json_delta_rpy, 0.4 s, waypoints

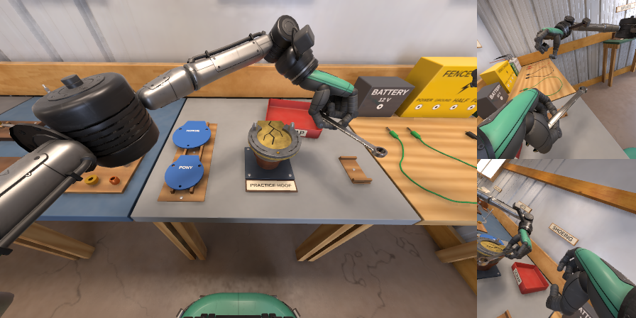R 446 -398 245, 52 39 -76, 61 45 65, 16, tips 17 25 106, 17 69 108, 6 43 75, -10 41 66, -21 39 59. L 475 -212 152, -42 -17 -89, 0 98 -19, 0, tips 16 -41 106, 19 -50 108, 7 -45 63, -10 -43 57, -22 -42 51. Base. Head 0 34. Camera 183 4 371, 68 0 -73, 0 -100 0

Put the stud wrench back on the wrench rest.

{"right": {"position": {"x": 0.1, "y": -4.1, "z": -1.4}, "rotation": {"roll": 0.5, "pitch": -0.1, "yaw": 0.5}, "thumb": {"thumb_x": 0.0, "thumb_y": -0.1, "thumb_z": 0.0}, "index": {"index_x": -0.7, "index_y": -0.5, "index_z": 0.4}, "middle": {"middle_x": 0.0, "middle_y": 0.7, "middle_z": -0.4}, "ring": {"ring_x": 0.0, "ring_y": 0.1, "ring_z": -0.4}, "little": {"little_x": -0.1, "little_y": 0.5, "little_z": 0.3}}, "left": {"position": {"x": 0.3, "y": -3.8, "z": -0.9}, "rotation": {"roll": 0.3, "pitch": 0.1, "yaw": -0.1}, "thumb": {"thumb_x": 4.0, "thumb_y": -14.0, "thumb_z": -9.0}, "index": {"index_x": 3.0, "index_y": 13.1, "index_z": -10.0}, "middle": {"middle_x": -0.2, "middle_y": -0.8, "middle_z": -0.3}, "ring": {"ring_x": -0.1, "ring_y": 0.0, "ring_z": 0.1}, "little": {"little_x": -0.4, "little_y": -0.1, "little_z": -0.2}}, "base": {"forward": 13.2, "left": -88.6, "turn_left": 0.1}}
